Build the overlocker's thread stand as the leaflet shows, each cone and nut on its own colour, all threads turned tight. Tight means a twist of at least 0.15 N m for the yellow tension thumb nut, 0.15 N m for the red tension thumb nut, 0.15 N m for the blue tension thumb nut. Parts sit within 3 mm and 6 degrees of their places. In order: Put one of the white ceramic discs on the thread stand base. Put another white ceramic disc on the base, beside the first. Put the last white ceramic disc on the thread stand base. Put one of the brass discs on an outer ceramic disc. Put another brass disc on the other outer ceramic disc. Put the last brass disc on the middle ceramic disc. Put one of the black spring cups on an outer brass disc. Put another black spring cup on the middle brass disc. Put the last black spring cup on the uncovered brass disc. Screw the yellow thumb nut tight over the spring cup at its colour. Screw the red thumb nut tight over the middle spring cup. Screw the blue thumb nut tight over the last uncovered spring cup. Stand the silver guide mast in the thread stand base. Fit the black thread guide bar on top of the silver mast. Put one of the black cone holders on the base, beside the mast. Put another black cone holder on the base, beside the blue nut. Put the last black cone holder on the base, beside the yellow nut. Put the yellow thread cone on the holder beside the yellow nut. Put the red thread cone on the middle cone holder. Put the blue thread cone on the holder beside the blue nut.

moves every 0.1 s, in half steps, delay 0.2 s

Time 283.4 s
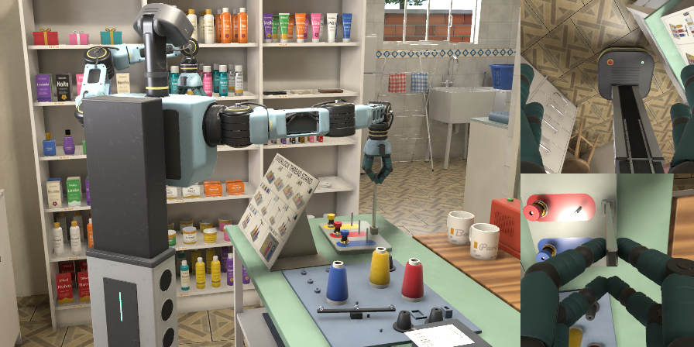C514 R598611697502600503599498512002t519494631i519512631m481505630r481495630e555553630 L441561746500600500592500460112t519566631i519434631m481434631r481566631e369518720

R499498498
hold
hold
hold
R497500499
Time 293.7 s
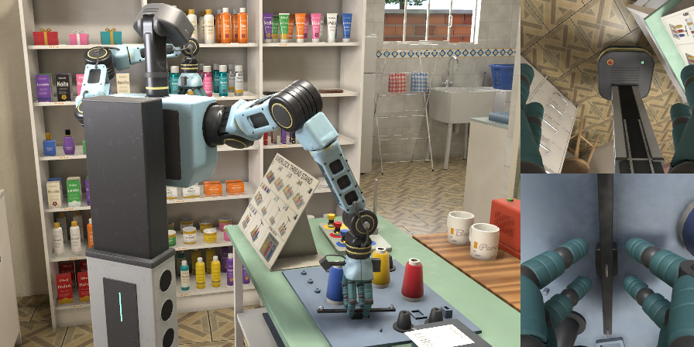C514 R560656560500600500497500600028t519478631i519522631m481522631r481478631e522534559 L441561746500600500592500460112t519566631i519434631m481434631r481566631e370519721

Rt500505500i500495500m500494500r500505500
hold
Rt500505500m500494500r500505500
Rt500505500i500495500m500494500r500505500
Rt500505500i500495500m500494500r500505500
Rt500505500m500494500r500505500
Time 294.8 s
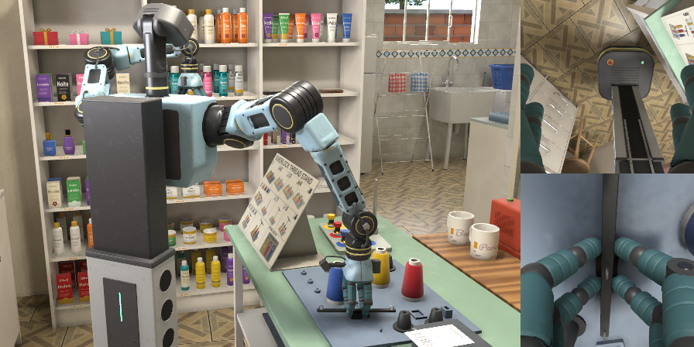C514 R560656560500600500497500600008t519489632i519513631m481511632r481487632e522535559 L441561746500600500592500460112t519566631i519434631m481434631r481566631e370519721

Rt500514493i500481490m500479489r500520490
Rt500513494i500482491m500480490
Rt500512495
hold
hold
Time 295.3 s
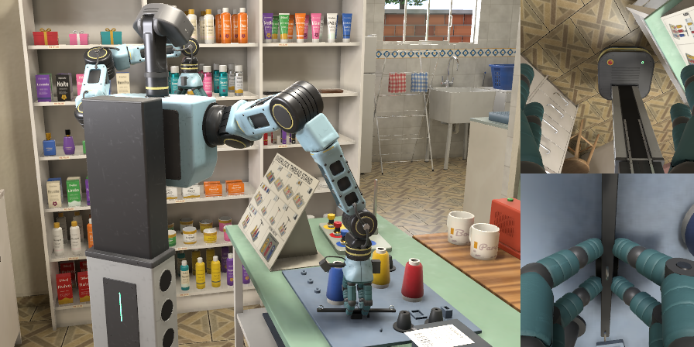C514 R560657560500600500497500600004t519490630i519511630m481510631r481489631e522535559 L441561746500600500592500460112t519566631i519434631m481434631r481566631e370519721

R497486499
R497470499
R498442504
R502418511e471440510
R505400529500506500500e476424526
R510396550503512501500e480424533
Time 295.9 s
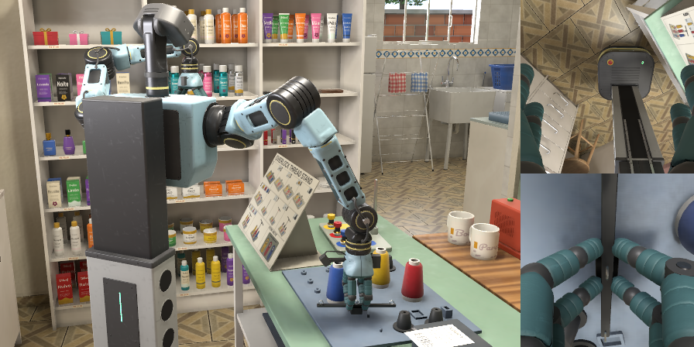C514 R560652560500600500497500600004t519490630i519511630m481510631r481489631e520531559 L441561746500600500592500460112t519566631i519434631m481434631r481566631e370519721

R518408575503518501500
R524424593503524501500
R525444608501530502500
R529460617502532499500
R529470622502534499500
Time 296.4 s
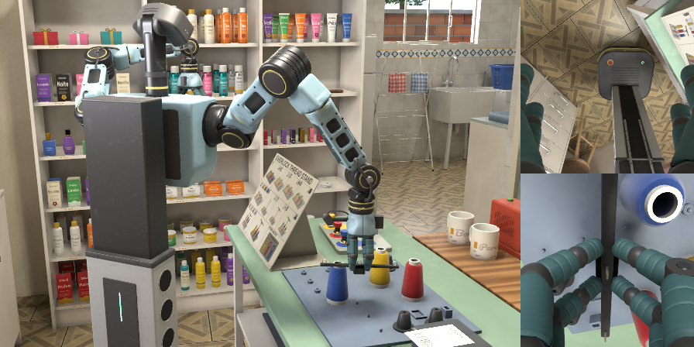C514 R563631572500600499507501600004t519490630i519511630m481510631r481489631e516515567 L441561746500600500592500460112t519566631i519434631m481434631r481566631e370519721

R529474622503536501500
R529474622503538501500
R529474622503540501500
R529472622502542499500
R530472624502542499500
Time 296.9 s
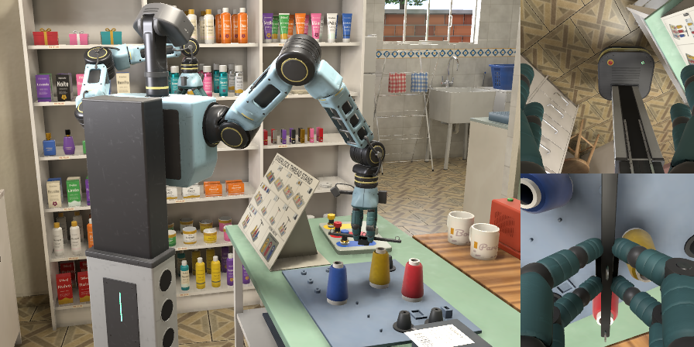C514 R571623599500600499534501594004t519490630i519511630m481510631r481489631e525510578 L441561746500600500592500460112t519566631i519434631m481434631r481566631e370519721

R530474624503542498500
R530474624503544498500e541508559
R529474622503544498500e540510565
R529472622502544499500e539514568
R529472622502542499500e537518569
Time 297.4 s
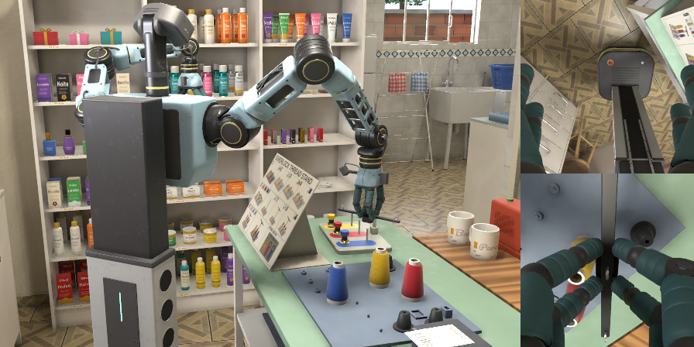C514 R577618625500600499560501580004t519490630i519511630m481510631r481489631e535511591 L441561746500600500592500460112t519566631i519434631m481434631r481566631e369519721

R529472622503542498500e535520572
R530472624503542498500e532524576
R530472624503540498500e531532577
R529472622504538500500e530540575
R531472621504538500500e525542583
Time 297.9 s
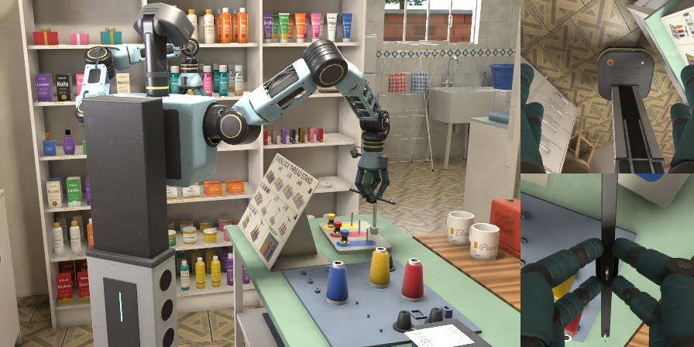C514 R586611655500600498585501553004t519490630i519511630m481510631r481489631e543514607 L441561746500600500592500460112t519566631i519434631m481434631r481566631e369519721

R531472621503536498500e520546590
R529474622503532498500e516556595
R530476619503530498500e508564602
R528480613503526498500e498570608
R521492587503520498500e493564592
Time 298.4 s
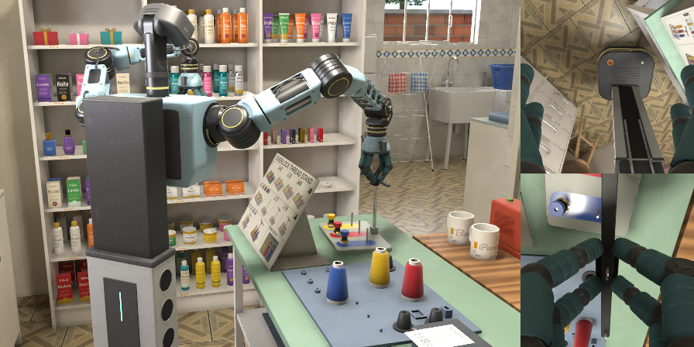C514 R593606680500600499596501529004t519490630i519511630m481510631r481489631e548524627 L441561746500600500592500460112t519566631i519434631m481434631r481566631e369519721

R511506558503512498500e492552570
R504508528e495532540
Re498516517
hold
hold
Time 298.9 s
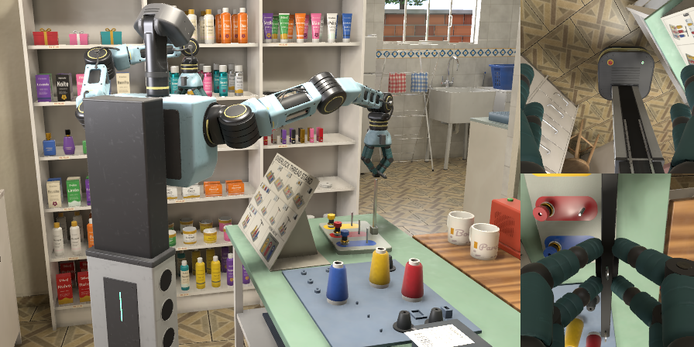C514 R598604701500600499599500514004t519490630i519511630m481510631r481489631e547536645 L441561746500600500592500460112t519566631i519434631m481434631r481566631e369519721

hold
R497498499
hold
hold
R495496496
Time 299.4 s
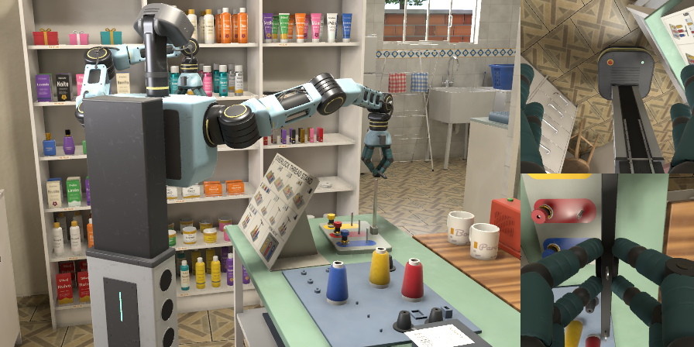C514 R598605702500600500599500513004t519490630i519511630m481510631r481489631e548536645 L441561746500600500592500460112t519566631i519434631m481434631r481566631e369519721

hold
hold
hold
R496498498500498500500
R496498498500494500500
hold
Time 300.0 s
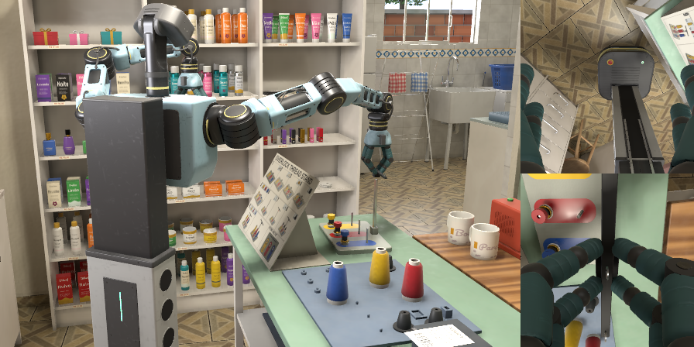C514 R598604702500600500599500514004t519490630i519511630m481510631r481489631e548536644 L441561746500600500592500460112t519566631i519434631m481434631r481566631e369519721

hold
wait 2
Rt500511495i500482490r500518491
R496500498 L496502498
R496502498 L496504498
R496504498e500514507 L497506499e504506500
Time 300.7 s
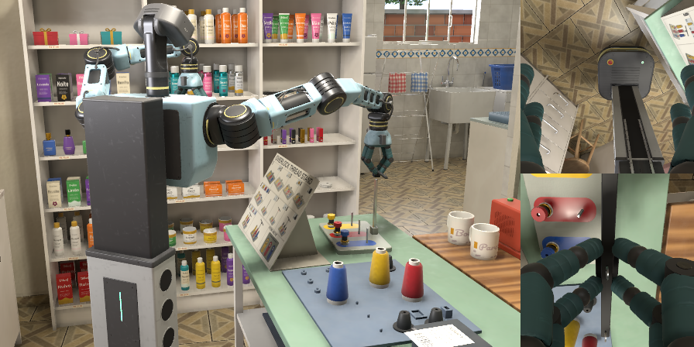C514 R598604702500600500599500516004t519490630i519511630m481510631r481489631e548536644 L441561746500600500592500460112t519566631i519434631m481434631r481566631e369519721

R496506498 L497506499e504508500
R496506498 L497508499e504510500
R496506498 L496508498e503510501
R496508498 L496510498e503512501
R496508498 L496510498e504512502
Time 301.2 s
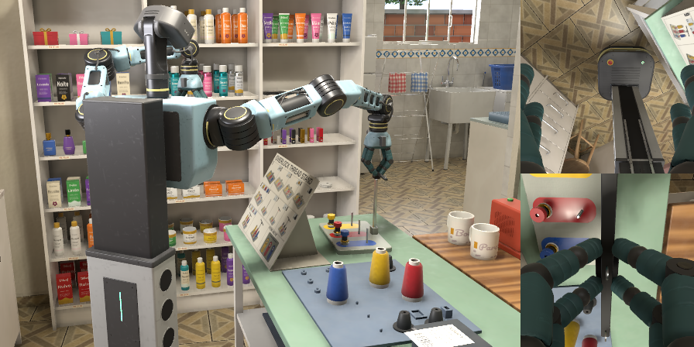C514 R598606702500600500599500516004t519490630i519511630m481510631r481489631e548538644 L441562746500600500592500460112t519566631i519434631m481434631r481566631e369520720

R497510499 L497510499e504512502
R497510499 L497510499e504512502
R496508498 L497510499e504512502
R496506498500500500500 L496508498e503512501
R496506498 L496506498
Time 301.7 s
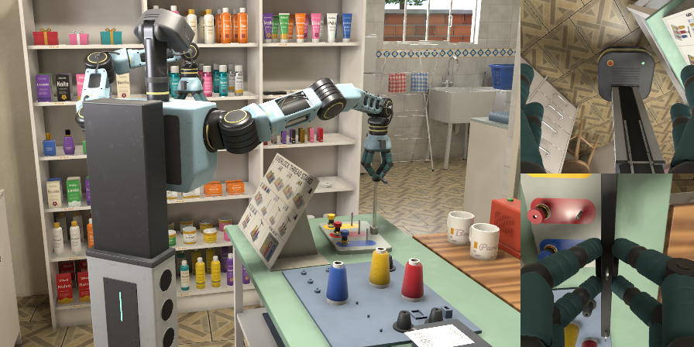C514 R598608702500600500599500516004t519490630i519511630m481510631r481489631e548540645 L441565746500600500592500460112t519566631i519434631m481434631r481566631e369522720

R496504498 L496506498
R496502498
R496502498e499510505 L497504499e505506501
hold
hold
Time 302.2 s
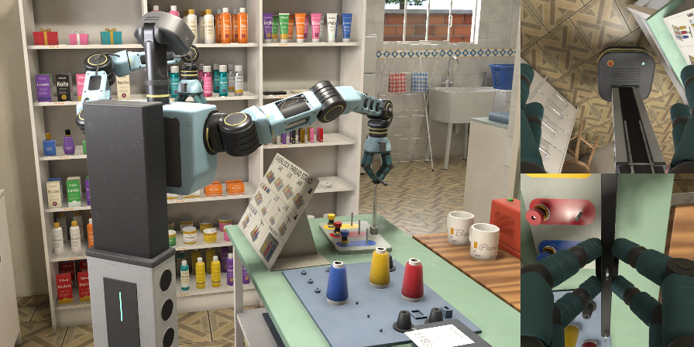C514 R598610702500600500599500516004t519490630i519511630m481510631r481489631e548542645 L441566746500600500592500460112t519566631i519434631m481434631r481566631e369524721

hold
L499500498
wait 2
Rt500506498i500491496m500490496r500509496
Rt500500499i500499500m500499500r500501500
Rt500498500i500502500m500502500r500498500
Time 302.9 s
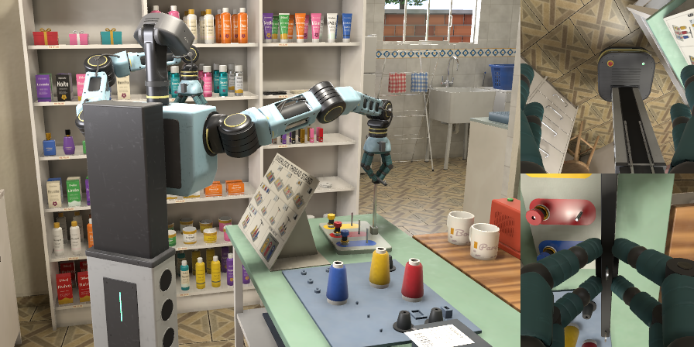C514 R598610702500600500599500516004t519490630i519511630m481510631r481489631e548542645 L441567746500600500592500460112t519566631i519434631m481434631r481566631e369524720

Rt500496500i500504500m500504500r500496500
Rt500492501i500508500m500510500r500492500
Rt500491501i500509501m500511500r500491500
Rt500493500i500505501m500508500r500495500
Rt500498500m500502500
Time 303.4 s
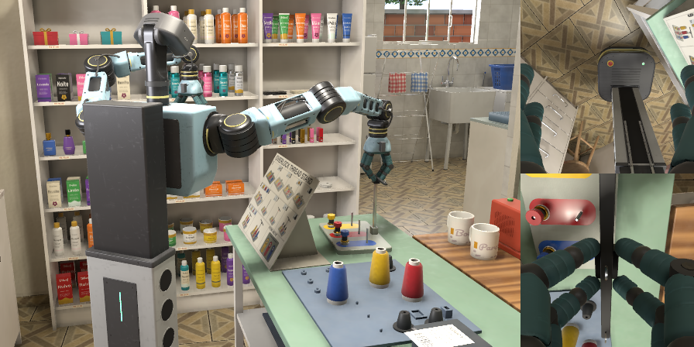C514 R598610702500600500599500516011t519487630i519514630m481513631r481486631e548542645 L441567746500600500592500460112t519566631i519434631m481434631r481566631e369524720

hold
hold
hold
hold
R498474497
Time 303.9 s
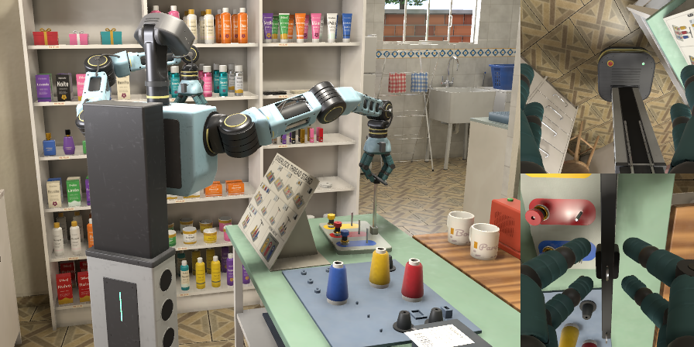C514 R598610702500600500599500516024t519480631i519520631m481520631r481479631e548542645 L441567746500600500592500460112t519566631i519434631m481434631r481566631e369524720

R497450490t500494500i500506500m500506500r500495500
R497432463500506500500
R498432429503514501500r500495500
R499454394503520501500
R500482373503524501500
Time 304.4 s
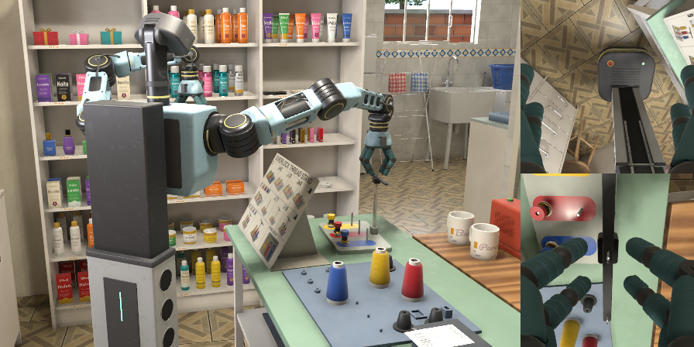C514 R598604700500600500599500515032t519476631i519524631m481524631r481476631e548539642 L441567746500600500592500460112t519566631i519434631m481434631r481566631e369524720

R499506367503528501500e514494365
R499518367503530501500e508512366
R497524368503532501500e500528368
R496526369504532502500e489530377
R495528371503534501500e475510397
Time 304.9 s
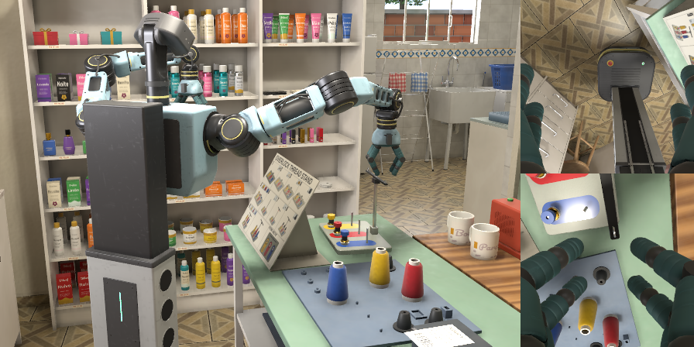C514 R599599673501600504600499496036t519474631i519526631m481526631r481474631e551533611 L441567746500600500592500460112t519566631i519434631m481434631r481566631e369524720

R497528370503536501500e461480416
R496526366503538501500e451460431
R497526363503538501500
R499524362503538498500
R500524364503540498500
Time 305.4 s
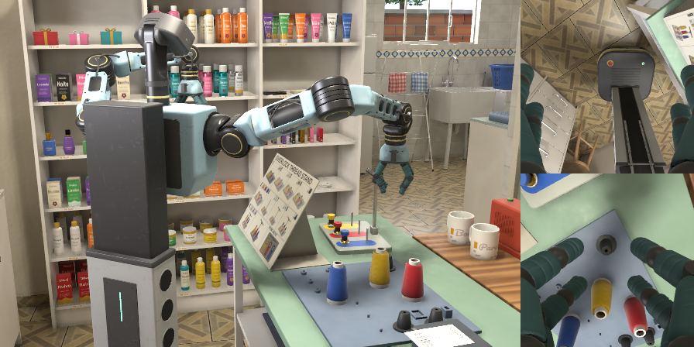C514 R599606644503600508595500469036t519474631i519526631m481526631r481474631e544533587 L441567746500600499592500460112t519566631i519434631m481434631r481566631e369525720

R501524366503540498500
R499524367502538496500
R500524368502538496500
R498522369502538496500
R500522368502536496500
